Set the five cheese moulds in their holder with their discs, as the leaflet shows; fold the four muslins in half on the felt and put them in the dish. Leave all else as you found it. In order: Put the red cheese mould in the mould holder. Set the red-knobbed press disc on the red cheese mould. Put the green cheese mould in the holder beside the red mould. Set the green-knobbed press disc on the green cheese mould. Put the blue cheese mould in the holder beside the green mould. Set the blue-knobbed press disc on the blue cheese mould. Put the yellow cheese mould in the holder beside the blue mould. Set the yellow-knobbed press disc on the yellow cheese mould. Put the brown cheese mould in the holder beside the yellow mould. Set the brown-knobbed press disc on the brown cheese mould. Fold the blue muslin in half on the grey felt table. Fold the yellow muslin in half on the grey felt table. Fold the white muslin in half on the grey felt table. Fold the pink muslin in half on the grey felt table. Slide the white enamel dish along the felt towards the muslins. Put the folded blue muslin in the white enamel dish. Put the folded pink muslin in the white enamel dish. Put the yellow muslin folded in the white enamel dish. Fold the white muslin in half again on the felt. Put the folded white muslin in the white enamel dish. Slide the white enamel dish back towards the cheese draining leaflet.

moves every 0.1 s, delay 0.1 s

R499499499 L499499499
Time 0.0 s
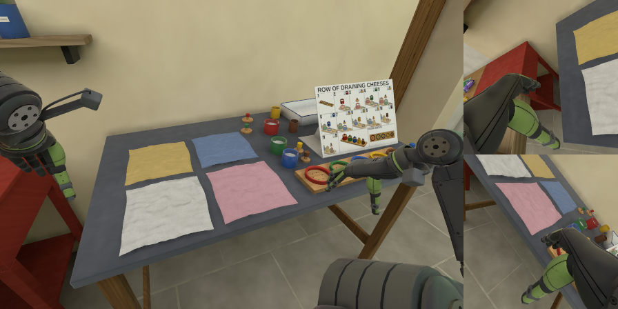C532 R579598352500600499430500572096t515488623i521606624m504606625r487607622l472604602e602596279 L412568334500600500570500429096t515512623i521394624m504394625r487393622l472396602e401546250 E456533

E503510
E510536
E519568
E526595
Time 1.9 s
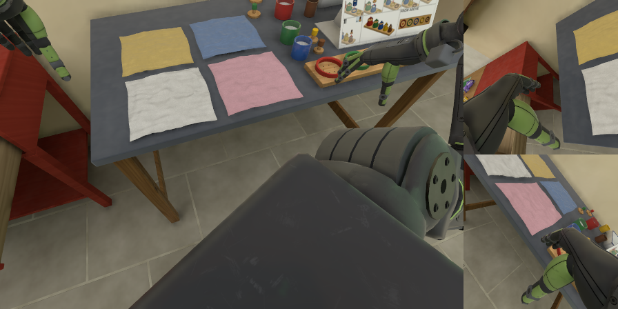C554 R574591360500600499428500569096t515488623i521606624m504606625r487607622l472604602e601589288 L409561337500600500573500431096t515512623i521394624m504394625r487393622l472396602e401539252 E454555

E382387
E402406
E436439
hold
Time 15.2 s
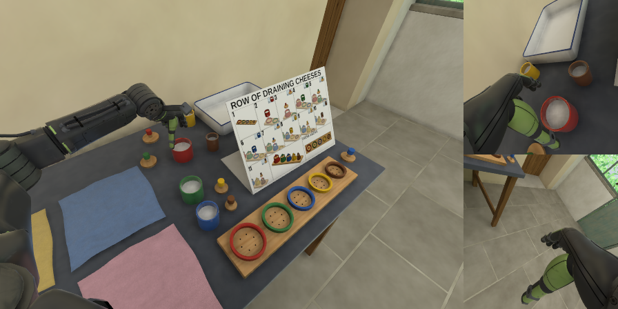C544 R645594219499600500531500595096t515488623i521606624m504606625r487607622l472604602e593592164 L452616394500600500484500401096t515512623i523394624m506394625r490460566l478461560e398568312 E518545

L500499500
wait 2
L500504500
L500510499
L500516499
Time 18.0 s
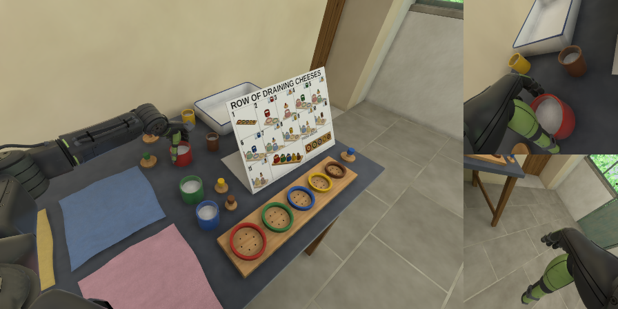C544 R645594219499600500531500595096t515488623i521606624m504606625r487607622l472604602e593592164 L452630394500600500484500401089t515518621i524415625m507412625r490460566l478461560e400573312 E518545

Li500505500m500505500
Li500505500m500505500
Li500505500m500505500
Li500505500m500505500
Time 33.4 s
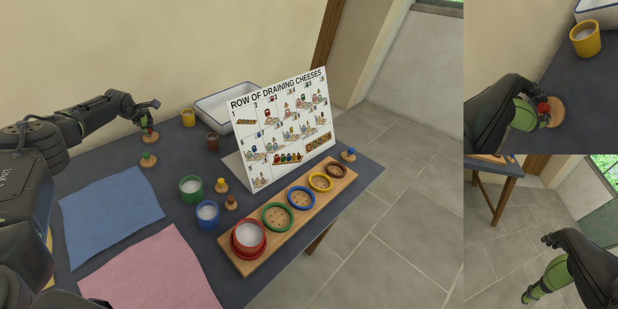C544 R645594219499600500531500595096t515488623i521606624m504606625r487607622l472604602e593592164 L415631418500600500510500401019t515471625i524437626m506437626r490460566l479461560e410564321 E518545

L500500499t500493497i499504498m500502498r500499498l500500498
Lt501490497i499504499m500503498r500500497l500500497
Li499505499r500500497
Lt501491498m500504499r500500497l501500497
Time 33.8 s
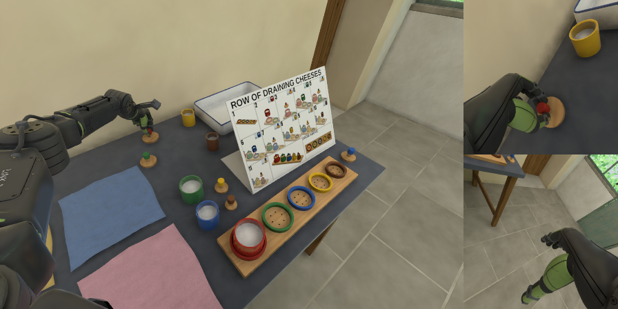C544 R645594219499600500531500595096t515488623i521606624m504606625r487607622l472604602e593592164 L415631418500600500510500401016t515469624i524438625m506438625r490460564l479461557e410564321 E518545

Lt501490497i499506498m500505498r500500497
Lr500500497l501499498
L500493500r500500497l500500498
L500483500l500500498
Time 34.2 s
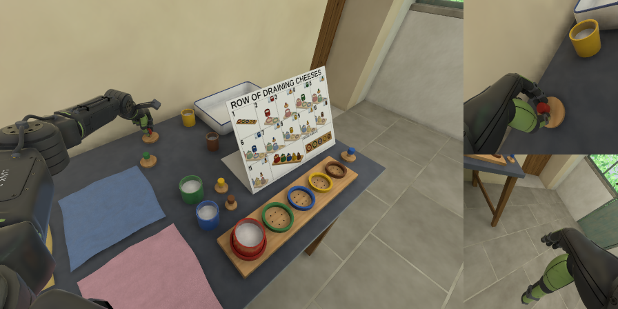C544 R645594219499600500531500595096t515488623i521606624m504606625r487607622l472604602e593592164 L415631418500600500510500401015t515469624i524439625m506439625r490460560l479460555e410564321 E518545

L501472498r500499497l500500498
L505464493e485478494
L513464484e479477489
L522467473r500499499l500499499
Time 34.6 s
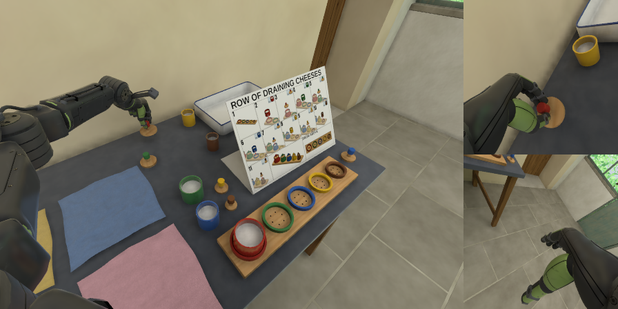C544 R645594219499600500531500595096t515488623i521606624m504606625r487607622l472604602e593592164 L417619416500600500510500401015t515469624i524439625m506439625r490459557l479460552e406558319 E518545

L528474465
L531481463
L531489464500502500500r499499499l500499499
L530493465499503500500
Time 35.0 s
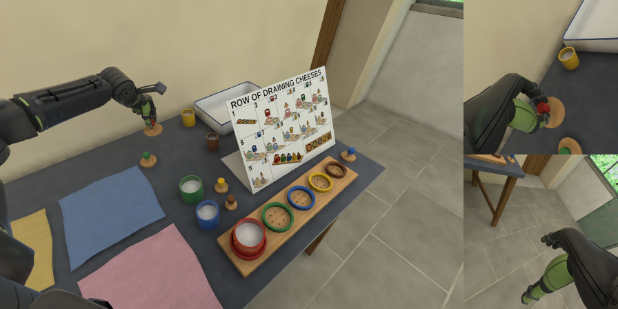C544 R645593219499600500531500595096t515488623i521606624m504606625r487607622l472604602e593592164 L429609402500600501510501400015t515469624i524439625m506439625r490459557l478459552e396552312 E518545

L530494466499503499500
L531495466499503499500
L531496465499503500500
L531497465499504500500e498497498
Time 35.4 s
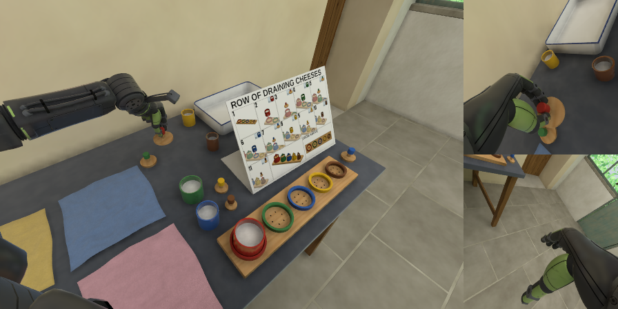C544 R645593219499600500531500595096t515488623i521606624m504606625r487607622l472604602e593592164 L443606387500600501506501400015t515469624i524439625m506439625r490458556l478458551e391551307 E518545

L532497465499504500500e498496499
L532497464500503500500e501498500
L532498463500503500500e504499503
L532497463499503500500e506499507
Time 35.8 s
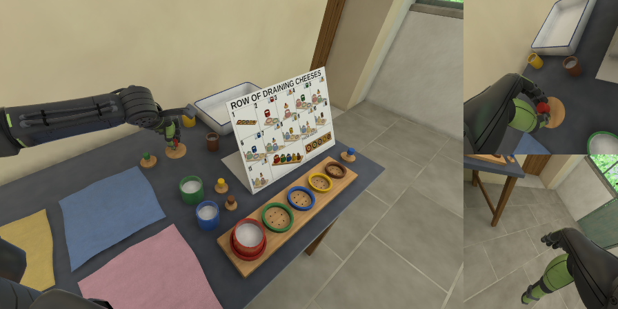C544 R645594219499600500531500595096t515488623i521606624m504606625r487607622l472604602e593592164 L456606371500600501501501400015t515469624i524439625m506439625r490458556l478458551e391551307 E518545

L533497464499504500500e510499510
L533498464499504500500e512498512
L532498464499503500500
L532498463499503500500
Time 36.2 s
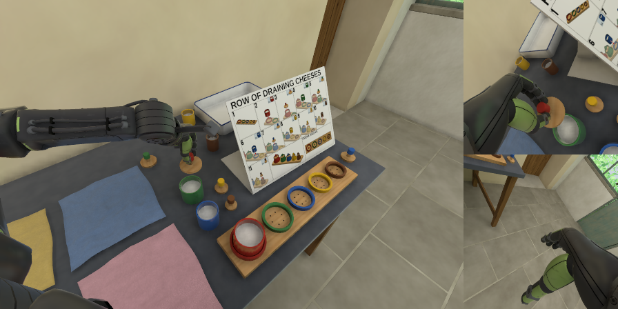C544 R645594219499600500531500595096t515488623i521606624m504606625r487607622l472604602e593592164 L471604355500600501495501400015t515469624i524439625m506439625r490458556l478458551e394550311 E518545

L532499463499503500500
L532499463500503500500
L532500464500504500500e532499522
L531500464499504500500e536496521
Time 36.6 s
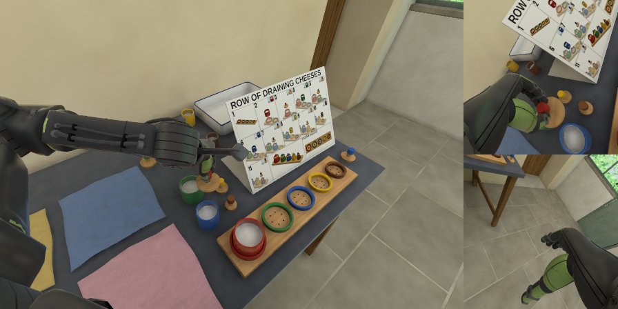C544 R645594219499600500531500595096t515488623i521606624m504606625r487607622l472604602e593592164 L485604339500600501491501400015t515469624i524439625m506439625r490458556l478458551e404551319 E518545

L530500464499503500500
L530502464500502500500
L530503464500502500500
Re501500500 L530505464499502500500e556498514
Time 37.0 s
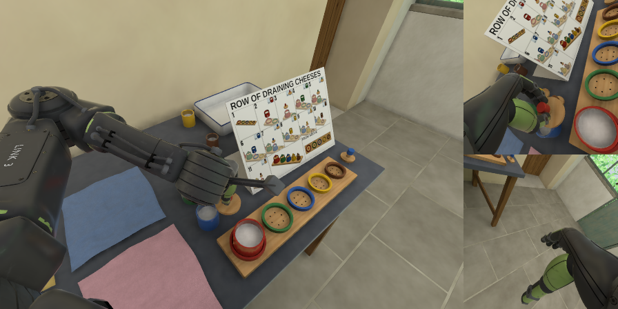C544 R645595219499600500531500595096t515488623i521606624m504606625r487607622l472604602e592592164 L499605323500600501487501401015t515469624i524439625m506439625r490458556l478458551e422551328 E518545

L526505468499502500500e554485509
L520504476e543482505
L511502485e526489502
Le511495500
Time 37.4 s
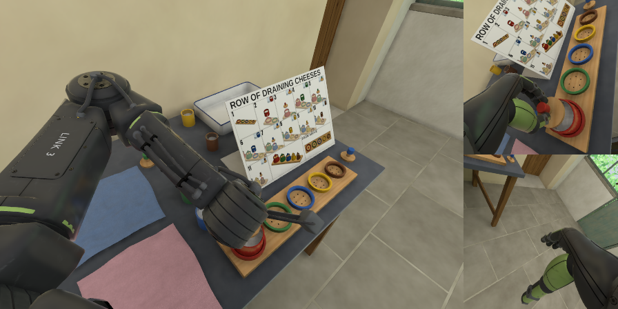C544 R645594219499600500531500595096t515488623i521606624m504606625r487607622l472604602e592592164 L509607311500600500485500401015t515469624i524439625m506439625r490458556l478458551e444547332 E518545

L499500499
hold
hold
hold
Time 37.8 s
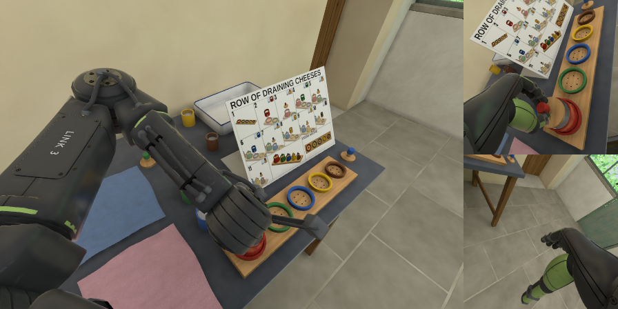C544 R645594219499600500531500595096t515488623i521606624m504606625r487607622l472604602e593592164 L510607310500600500485500401015t515469624i524439625m506439625r490458556l478458551e447546332 E518545

L500501501e503497499
L500504501e503493500
L500506501e505495499
L500508500e505498500
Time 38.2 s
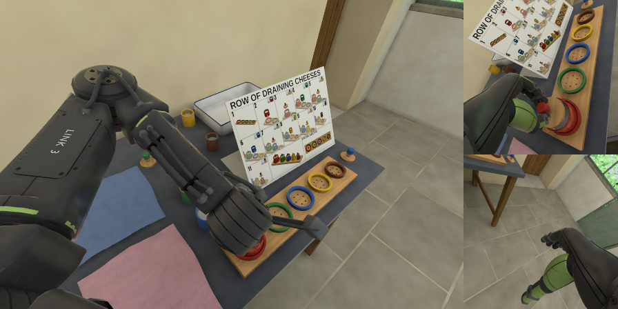C544 R645594219499600500531500595096t515488623i521606624m504606625r487607622l472604602e593592164 L510608310500600500485500401015t515469624i524439625m506439625r490458556l478458551e448545332 E518545

L500509500e503501501
L500508501
L499509500
L499509500
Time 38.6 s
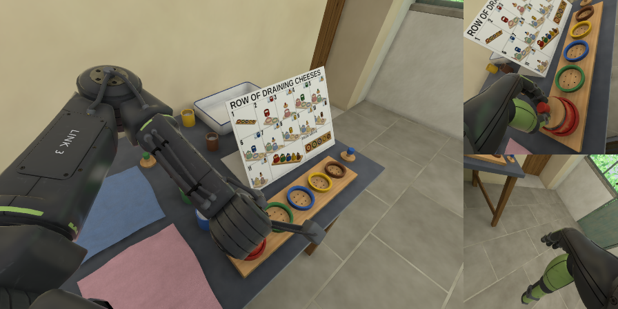C544 R645594219499600500531500595096t515488623i521606624m504606625r487607622l472604602e593592164 L510612310500600500485500401015t515469624i524439625m506439624r490458556l478458551e449545332 E518545

L499510500
L499509501m500503499r500499500
L499507501
L499505501
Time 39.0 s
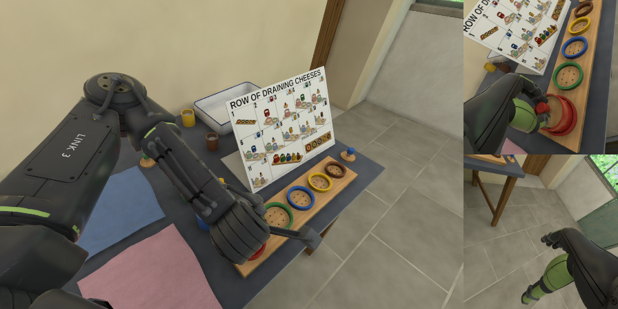C544 R645594219499600500531500595096t515488623i521606624m504606625r487607622l472604602e593592164 L510616310500600500485500401015t515469624i524439625m506439624r490458556l478458551e450548333 E518545

hold
hold
hold
hold
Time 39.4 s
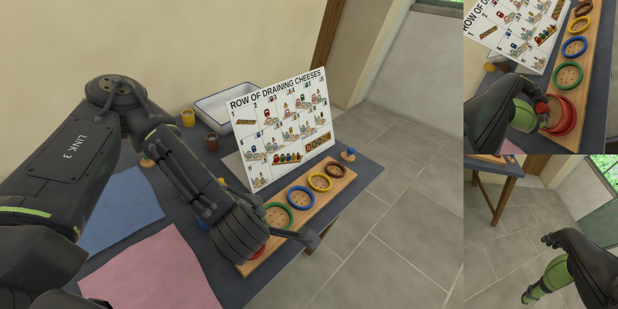C544 R645594219499600500531500595096t515488623i521606624m504606625r487607622l472604602e593592164 L510617310500600500485500401015t515469624i523439625m506439624r490457556l478458551e450548333 E518545

hold
Lt501494498i500503499
Lt500498500i500501500m500501500
Lt500501500i500498500m500498500
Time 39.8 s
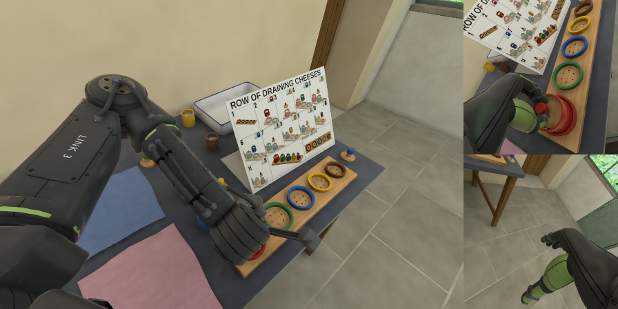C544 R645594219499600500531500595096t515488623i521606624m504606625r487607622l472604602e593592164 L510617310500600500485500401015t515469624i524440625m506439624r490457556l478458551e450548333 E518545

Lt500503500i500496500m500496500
Lt500506500i500492500m500492500r500500501l500500501
Lt500521500i500480500m500480500r500501502l500501504
Lt500530501i500471501m500473501r500502506l500501503
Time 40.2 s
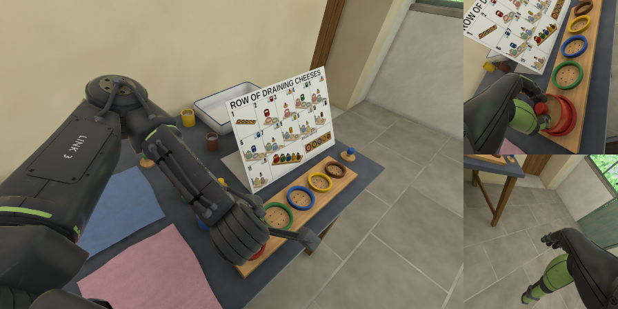C544 R645594219499600500531500595096t515488623i521606624m504606625r487607622l472604602e593592164 L510617310500600500485500401026t515474624i524433625m506432625r490457557l478458551e450549333 E518545

Lt501530500i500471501m500472501r500501504l501502505
Lm500479500l501500503
Lt500509499i500491499r500500502l500500503
Li500496499r500500502l500500502
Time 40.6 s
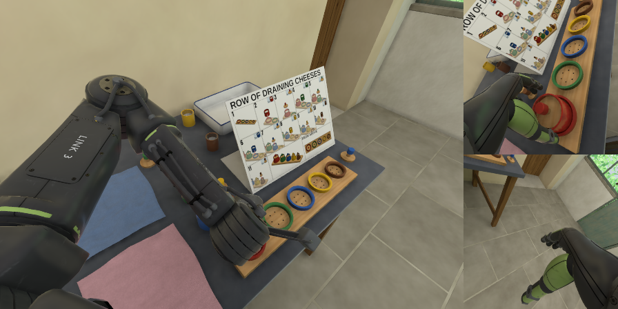C544 R645594219499600500531500595096t515488623i521606624m504606625r487607622l472604602e593592164 L510617310500600500485500401091t515506624i524401626m506400626r490459561l478460556e450549333 E518545

Lr500500502
Lr500500502l501500501
Lr500500502l501500501
L499497500
L499489500l500501501
L499481500r500501501
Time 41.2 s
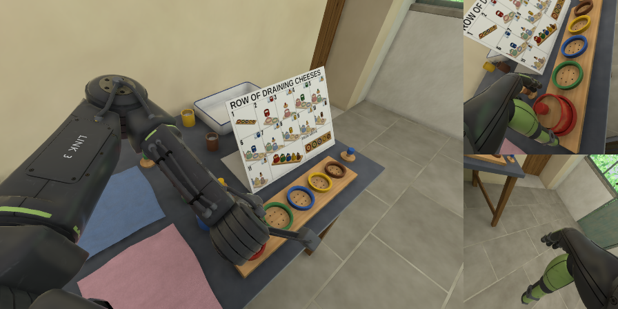C544 R645594219499600500531500595096t515488623i521606624m504606625r487607622l472604602e593592164 L510617310500600500485500401095t515508624i524398625m506398625r490459565l479460559e450548333 E518545

L500478500e499483499
L499481500
L499489500
hold
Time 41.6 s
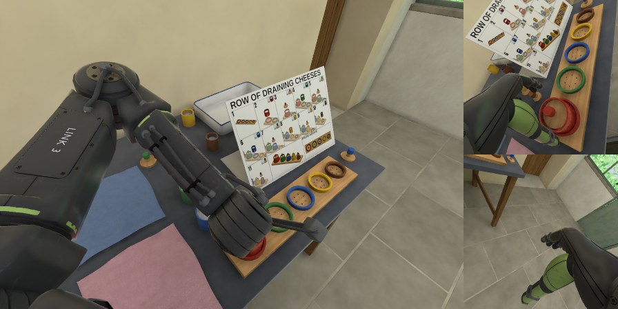C544 R645594219499600500531500595096t515488623i521606624m504606625r487607622l472604602e593592164 L510609310500600500485500401095t515508624i524398625m506398625r490460566l478461559e449543332 E518545

L499499501
hold
L497499502
L491499508
L483498516
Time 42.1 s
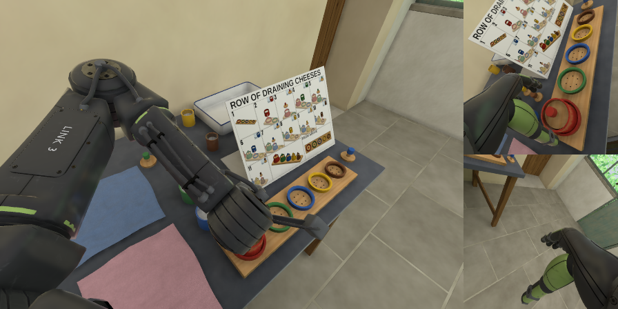C544 R645594219499600500531500595096t515488623i521606624m504606625r487607622l472604602e593592164 L510608310500600500485500401095t515508624i524398625m506398625r490460566l478461559e448542332 E518545

L474497524
L467497529e446495489
L465498530e443496485
L466499530e445500481
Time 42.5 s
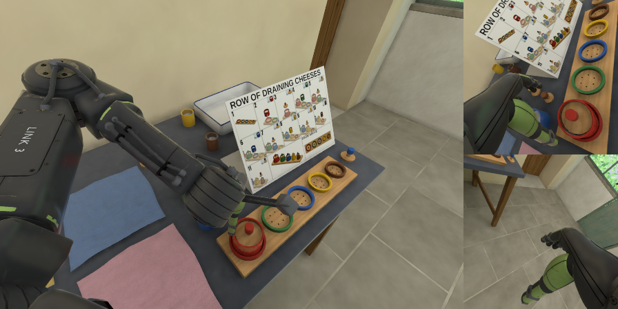C544 R645594219499600500531500595096t515488623i521606624m504606625r487607622l472604602e593592164 L500607320500600500485500401095t515508624i524398625m506398625r490460566l478461559e429540329 E518545

L467500530e449502478
L467503530e453505476
L467506530e457507475
L467510530e463509475
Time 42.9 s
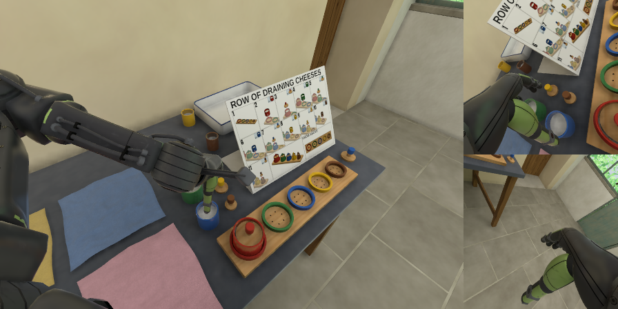C544 R645594219499600500531500595096t515488623i521606624m504606625r487607622l472604602e593592164 L485607332500600500484500401095t515508624i524398625m506398625r490460566l478461559e407541320 E518545

L467514530e469510476
L469514528e474510478
L475512522e481507483
L483509515e488505489
